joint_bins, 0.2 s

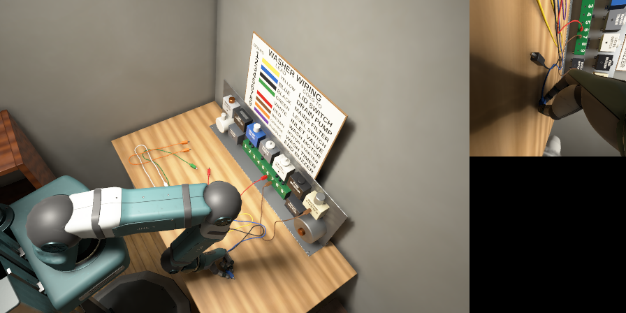R joints 32 85 124 -85 -60, 373 -224 13, 14 -71 -69, 98 20 0, 0, tips 15 36 124, 16 57 125, 6 44 66. Torso joints 860. Base. Camera 110 -425 1134, 44 40 -80, 73 -68 7

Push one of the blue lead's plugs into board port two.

128 128 128 128 128 0 130 139 124 130 118 123 128 128 128 128 128 128 128
